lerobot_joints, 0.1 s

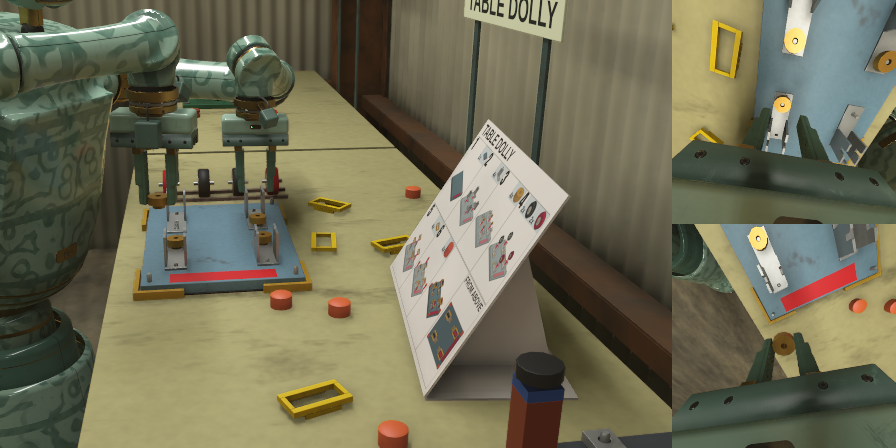R joints 131 45 -99 111 -107 113 -80, 482 -193 158, 0 0 -100, 95 31 0, 28. L joints 101 27 -72 104 139 -134 -116, 501 92 99, 0 -1 -100, -89 -46 0, 39. Torso joints 188. Base. Camera 1071 -1131 495, -31 89 -33, 94 33 2
{"right_j1.pos": 131.1, "right_j2.pos": 44.9, "right_j3.pos": -98.8, "right_j4.pos": 111.3, "right_j5.pos": -107.3, "right_j6.pos": 113.1, "right_j7.pos": -80.0, "right_grip.pos": 25, "left_j1.pos": 100.6, "left_j2.pos": 26.6, "left_j3.pos": -72.3, "left_j4.pos": 104.3, "left_j5.pos": 138.8, "left_j6.pos": -133.9, "left_j7.pos": -116.2, "left_grip.pos": 35, "t1.pos": 188.5, "forward.pos": 0.0, "left.pos": 0.0, "turn_left.pos": 0.0}

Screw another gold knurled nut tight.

{"right_j1.pos": 131.2, "right_j2.pos": 44.9, "right_j3.pos": -98.7, "right_j4.pos": 111.3, "right_j5.pos": -107.2, "right_j6.pos": 113.1, "right_j7.pos": -80.0, "right_grip.pos": 0, "left_j1.pos": 101.7, "left_j2.pos": 25.6, "left_j3.pos": -70.9, "left_j4.pos": 103.8, "left_j5.pos": 142.9, "left_j6.pos": -137.9, "left_j7.pos": -128.6, "left_grip.pos": 35, "t1.pos": 188.5, "forward.pos": 0.1, "left.pos": -0.1, "turn_left.pos": 0.0}
